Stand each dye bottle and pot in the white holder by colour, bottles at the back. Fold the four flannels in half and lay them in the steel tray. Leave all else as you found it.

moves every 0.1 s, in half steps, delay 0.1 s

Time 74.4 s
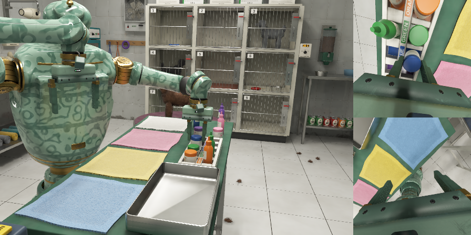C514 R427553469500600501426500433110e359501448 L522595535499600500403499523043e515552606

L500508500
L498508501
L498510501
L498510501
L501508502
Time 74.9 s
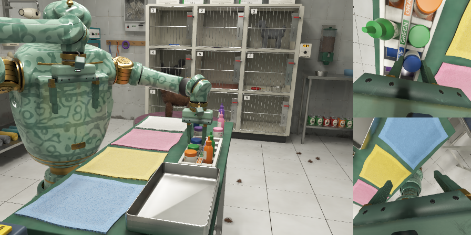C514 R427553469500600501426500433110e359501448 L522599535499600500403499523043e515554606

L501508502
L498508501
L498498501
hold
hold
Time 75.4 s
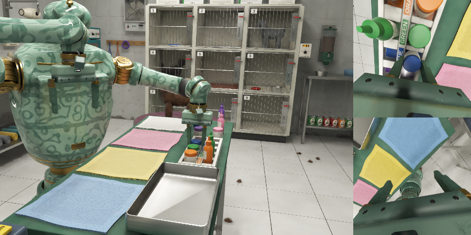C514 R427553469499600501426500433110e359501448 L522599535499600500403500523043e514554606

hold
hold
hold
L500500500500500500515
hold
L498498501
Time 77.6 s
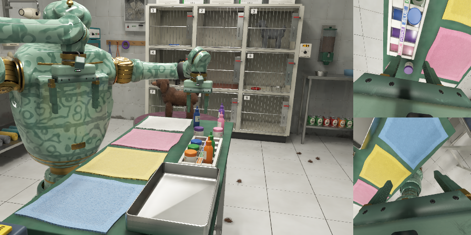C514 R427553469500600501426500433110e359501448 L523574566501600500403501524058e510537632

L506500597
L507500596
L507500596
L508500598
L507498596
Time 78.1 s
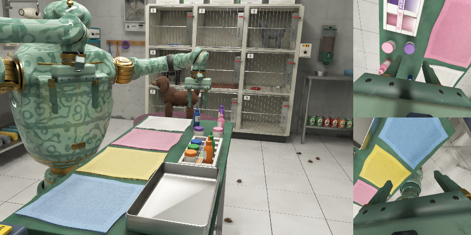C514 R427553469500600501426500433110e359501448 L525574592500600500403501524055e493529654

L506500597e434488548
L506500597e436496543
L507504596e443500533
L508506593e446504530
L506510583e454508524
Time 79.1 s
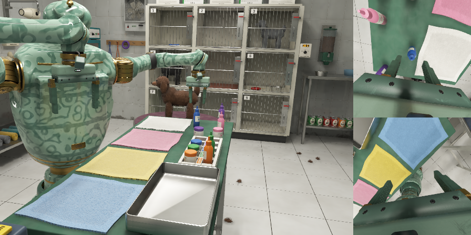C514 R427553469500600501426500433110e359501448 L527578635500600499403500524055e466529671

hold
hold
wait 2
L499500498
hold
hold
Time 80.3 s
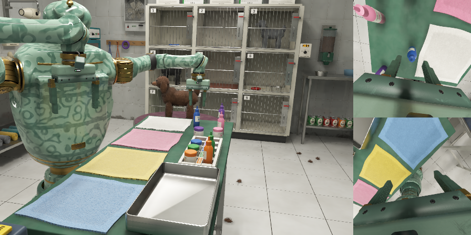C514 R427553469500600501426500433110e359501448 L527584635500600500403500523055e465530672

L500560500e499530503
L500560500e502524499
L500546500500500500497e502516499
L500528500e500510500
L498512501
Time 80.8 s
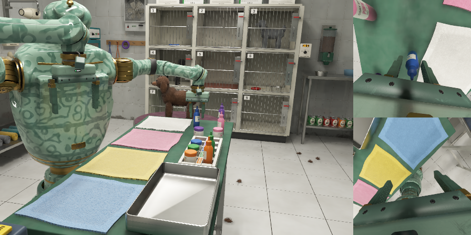C514 R427553469500600501426500433110e359501448 L527597634500600500403500523048e466536672

hold
hold
L500498500500500500497
hold
L498500501500500500497
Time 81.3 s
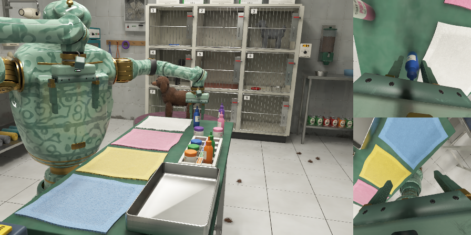C514 R427553469500600501426500433110e359501448 L527598634501600500403501523045e466536672

hold
L500500500500500500497
hold
L500498500500500500497
hold
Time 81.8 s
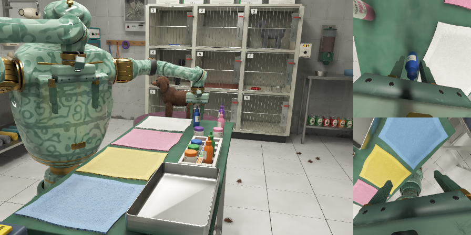C514 R427553469500600501426500433110e359501448 L527598634500600500403500523036e466536672

L498498501500500500497
L498500501
L500500500500500500497
hold
L500500500500500500497
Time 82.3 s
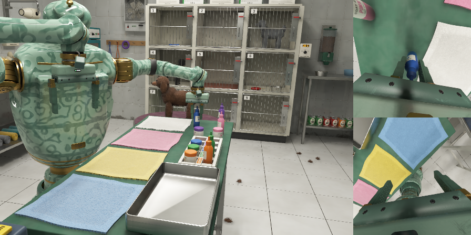C514 R427553469500600501426500433110e359501448 L527598634500600500403500523031e466536672

hold
L498500501500500500497
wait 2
L498478501
L498454501500500500497
L500432500e496480502
L499418498e500478500
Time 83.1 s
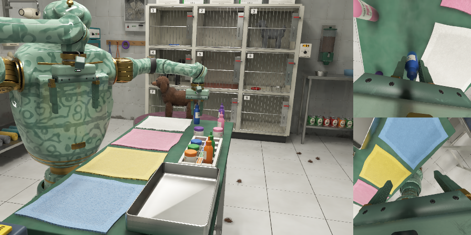C514 R427553469500600501426500433110e359501448 L527589634501600500403501523031e465533672

L501414479
L504422456
L506450429
L508480408
L508496399e570502461
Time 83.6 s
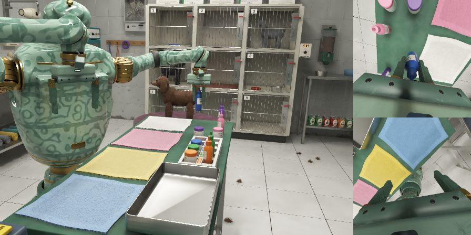C514 R427553469500600501426500433110e359501448 L529573623501600501403501523031e471526669

L509500396e574512454
L509500396498500501500e572512451
L508500399e571516445
L508500399e571524436
L507500397
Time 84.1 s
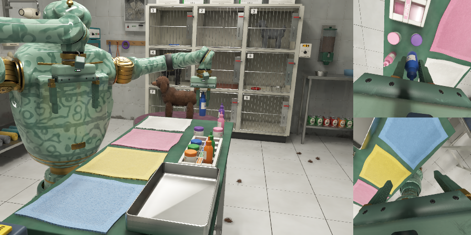C514 R427553469500600500426500433110e359501448 L532573592500600500403500523031e495530652

L508500399
L508498399
L508498399
L510500398
L510500398
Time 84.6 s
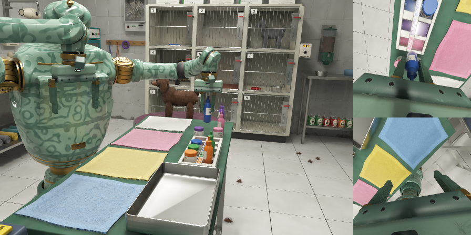C514 R427553469500600500426500433110e359501448 L535574567500600500403500523031e509537634

L508502399500500500500
L505514403
L503528408
L502542424
L501550445
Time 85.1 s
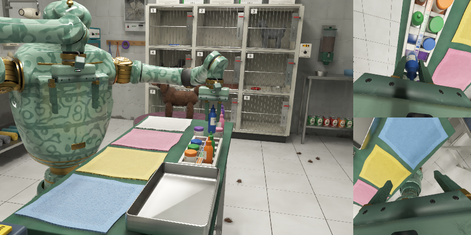C514 R427553469500600501426500433110e359501448 L537580538500600501403500523031e516544604

L498546463
L497534475
L499518487
hold
L501500502
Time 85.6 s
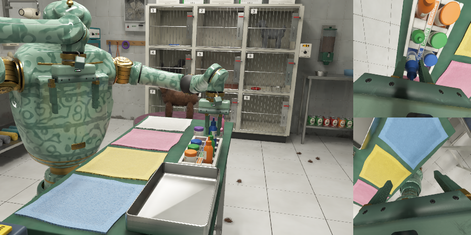C514 R427553469500600501426500433110e359501448 L537588532500600501403500523031e516549598

hold
hold
L498500501
L498504501
L498506501498500501500
L498508501
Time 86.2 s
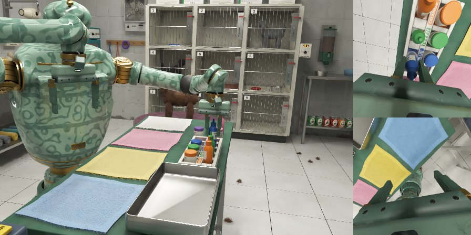C514 R427553469500600501426500433110e359501448 L537589532500600500403500523031e516550599

L498510501
L498510501
L500510500
L500508500
L498510501
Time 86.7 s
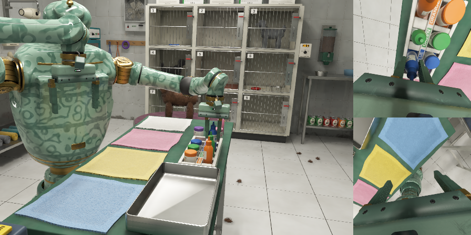C514 R427553469500600501426500433110e359501448 L537592532500600500403500523031e515552599

L498510501
L500510500
L500508500
L498510501
L498510501
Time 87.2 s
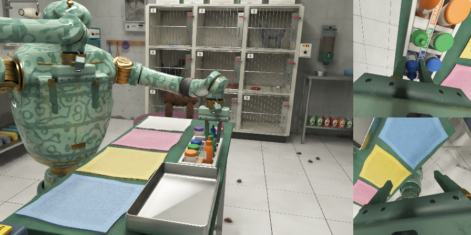C514 R427553469500600501426500433110e359501448 L537595532500600500403500523031e515553599

L498510501
L501508502
L500508500
L498506501
L501498502
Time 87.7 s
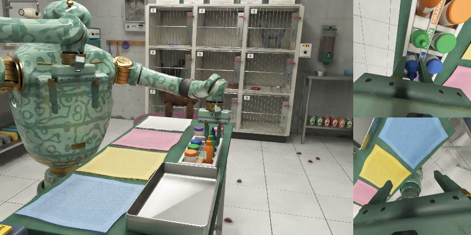C514 R427553469500600501426500433110e359501448 L537597532500600499403500523031e515554599

hold
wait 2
L498498501
hold
L498498501500500500512
hold
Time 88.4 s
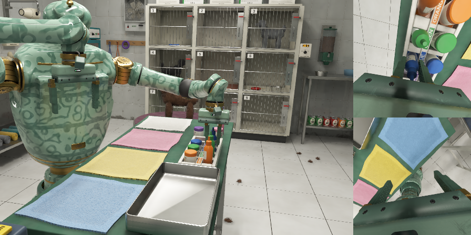C514 R427553469500600501426500433110e359501448 L537597532500600500403500523031e515554599

hold
hold
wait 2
L498480501
L498458501
L499436503
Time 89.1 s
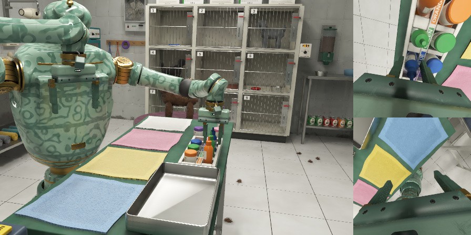C514 R427553469500600501426500433110e359501448 L537595532500600500403500523043e515553599

L498426505500502500504
L494428525
L490436549502500499505
L487464572
L484490589501500502505
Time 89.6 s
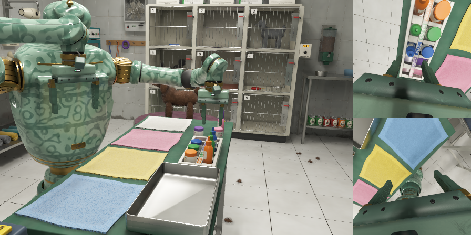C514 R427553469500600501426500433110e359501448 L535576539501600500403501523051e516541608

L482504594
L482506594501500502504
L482506594
L483508596500500500504
L485512595
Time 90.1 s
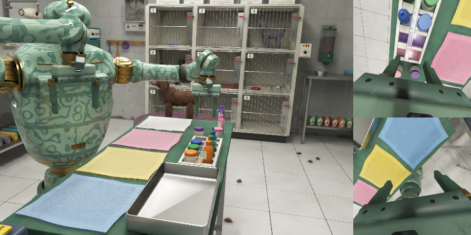C514 R427553469500600501426500433110e359501448 L531577561500600500403500523060e511539629

L485518591
L490528578
L494534562
L497532546
L497526532
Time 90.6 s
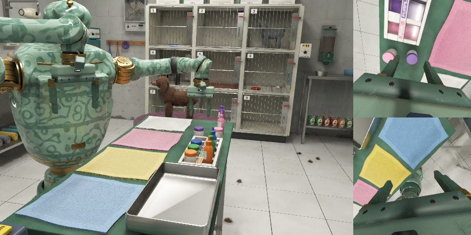C514 R427553469500600501426500433110e359501448 L527583584500600500403500523064e498531649

L499514516
hold
hold
L500526500
L502554499500498500497
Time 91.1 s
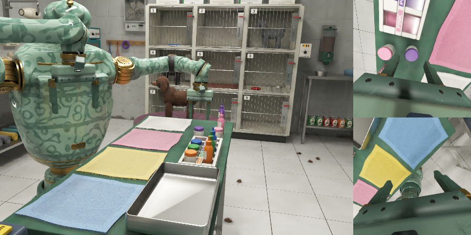C514 R427553469500600501426500433110e359501448 L527586588500600500403500524064e495529652

L502564499
L500558500
L498536501
hold
hold
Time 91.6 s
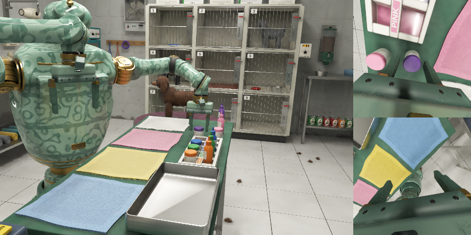C514 R427553469500600501426500433110e359501448 L527601588500600500403500523061e496531651

hold
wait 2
L500500500500500500496
hold
L498498501500500500496
L498498501
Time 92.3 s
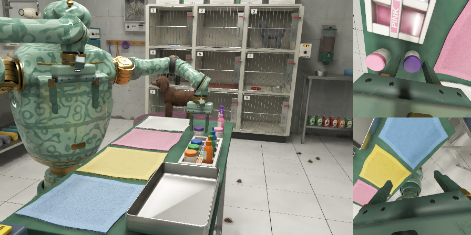C514 R427553469500600501426500433110e359501448 L527601588500600500403500523057e496531651

L498498501500500500496
L500500500
L501500502500500500496
hold
L498498501499500498496
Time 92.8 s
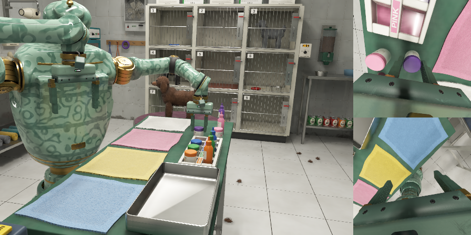C514 R427553469500600501426500433110e359501448 L527601588500600500403500523045e496531651

hold
L500498500500500500496
hold
hold
hold
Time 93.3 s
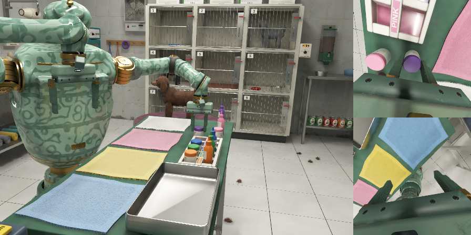C514 R427553469500600501426500433110e359501448 L527601588500600500403500523043e496531651

L498484501
L498466501
L498450501
L498442496
L498446477
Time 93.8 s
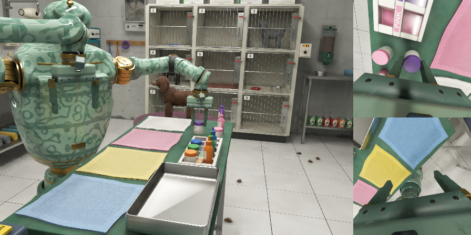C514 R427553469500600501426500433110e359501448 L527593588500600500403500523043e495530652

L497456455
L496476440503502501500
L494492430
L494498426500500500500
L494498426
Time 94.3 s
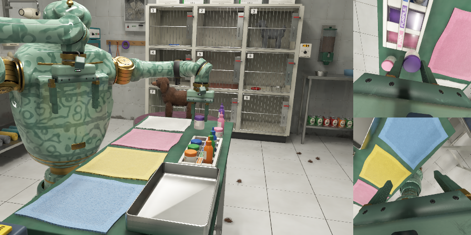C514 R427553469499600501426500433110e359501448 L527585573500600501403500524043e503536643

L493498428
L494502430e529518434
L494510439
L494518450
L495524465
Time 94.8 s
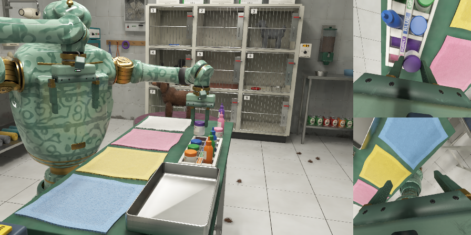C514 R427553469500600501426500433110e359501448 L525587555500600501403500523043e512543625

L495522480
L497512493
hold
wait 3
L498500501
L497502499
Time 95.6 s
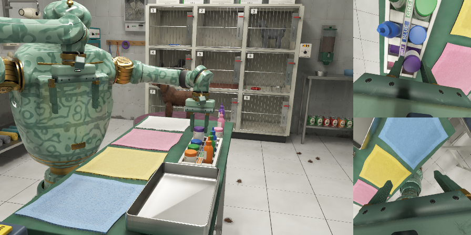C514 R427553469500600501426500433110e359501448 L525591551500600500403500523043e513546621

L499504498
L499508498
L498510501498500501500
L498510501
L500508500
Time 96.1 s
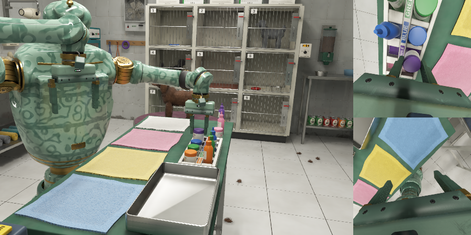C514 R427553469500600501426500433110e359501448 L525593550500600500403500523043e513546621

L500508500
L500510500
L498510501
L498510501
L500508500
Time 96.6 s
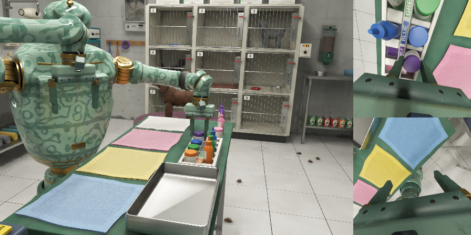C514 R427553469500600501426500433110e359501448 L525596550500600500403500523043e513548621

L500508500
L498510501
L498510501
L500508500
L500508500
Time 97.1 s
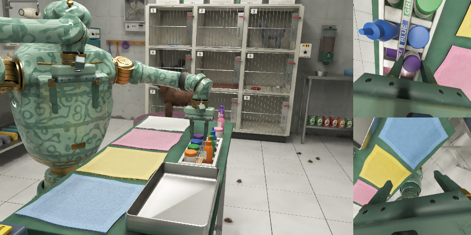C514 R427553469500600501426500433110e359501448 L525599550500600500403500523043e513549621

L498508501
L498498501
hold
hold
hold
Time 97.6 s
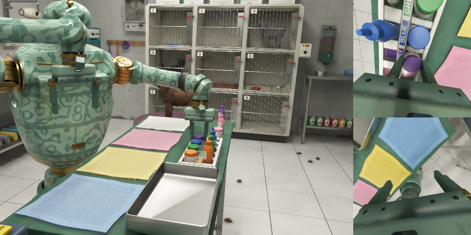C514 R427553469499600501426500433110e359501448 L525599550500600500403500523043e512549621

hold
hold
L500500500500500500514
hold
hold
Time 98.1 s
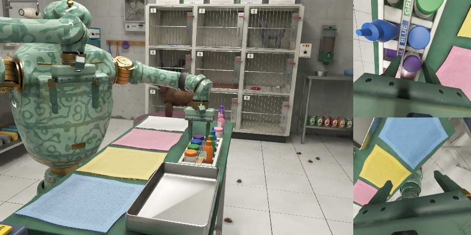C514 R427553469500600501426500433110e359501448 L525600550500600500403500523057e512549621

hold
hold
L498498501
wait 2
L500496500
L501478502
L499454503
L498432501
L499418503
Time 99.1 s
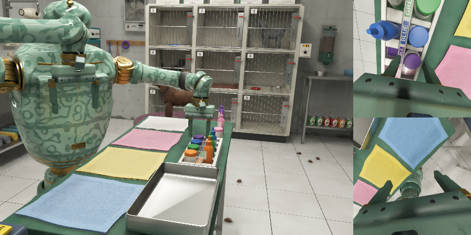C514 R427553469500600501426500433110e359501448 L525595550500600500403500523057e513547621

L502410510502500499500
L507410525
L517436554
L527466580
L533486593
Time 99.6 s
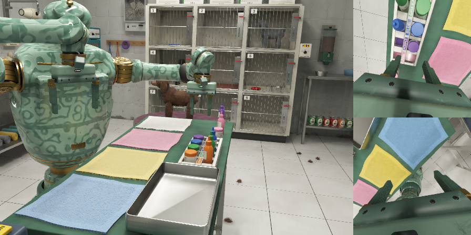C514 R427553469500600501426500433110e359501448 L527573556500600500403500523057e513538624

L533498595
L533500595
L534500597
L534500597
L533500595
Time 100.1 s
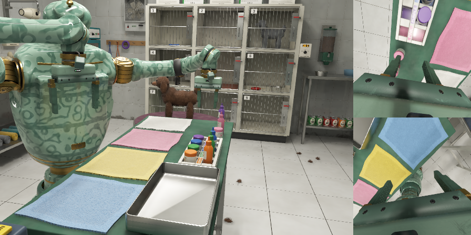C514 R427553469500600501426500433110e359501448 L536571582500600500403500523057e503533644

L534500597
L534498597
L534498597
L533500595499500498500e471498527
L533500595
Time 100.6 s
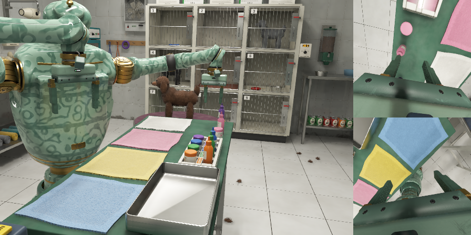C514 R427553469500600501426500433110e359501448 L545571609499600500403499523057e492529656

L534500597501500497497
L534500597
L534500597
L533506595
L534512592e509512496
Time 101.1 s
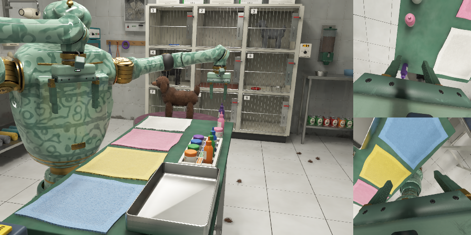C514 R427553469500600501426500433110e359501448 L554571635500600499403500523054e487529660

L532518582e512514492
L526522570e509510491
L520520552
L515516537
L508508521
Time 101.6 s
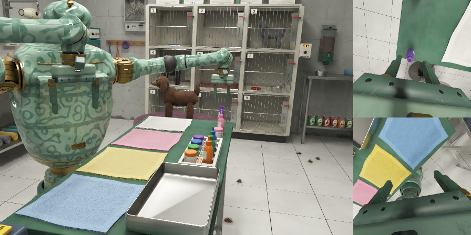C514 R427553469500600501426500433110e359501448 L561576656500600499403500523054e489531658

hold
hold
hold
L499514498
L501530497
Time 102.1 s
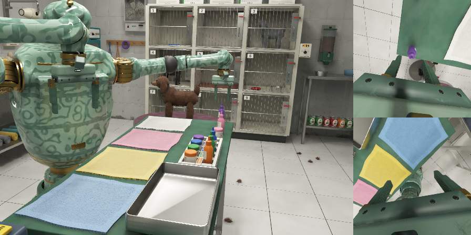C514 R427553469500600501426500433110e359501448 L562578659500600500403500523054e490531657

L501544497
L501556497502500499496
L499560498
L499558498
L500546500500498500497
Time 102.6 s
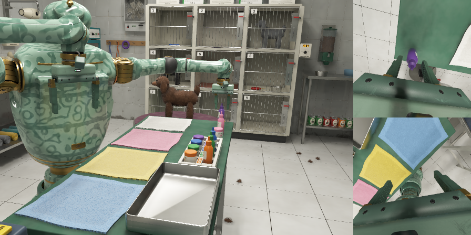C514 R427553469500600501426500433110e359501448 L562591658500600501403500523050e490533658

L500530500
L498512501
L498502501
hold
hold
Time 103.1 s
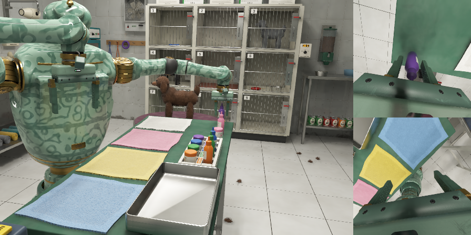C514 R427553469500600501426500433110e359501448 L562598658500600501403500522047e490533657

L500498500499500498497
hold
L498498501500500500497
hold
L500500500500500500497
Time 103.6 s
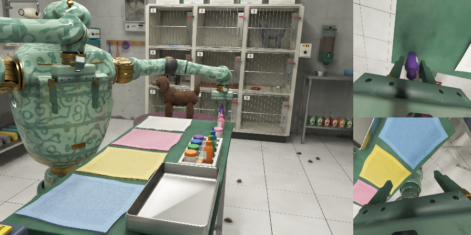C514 R427553469500600501426500433110e359501448 L562598658500600501403500522041e490533657

hold
L500498500500500500497
hold
L498500501500500500497
L498500501
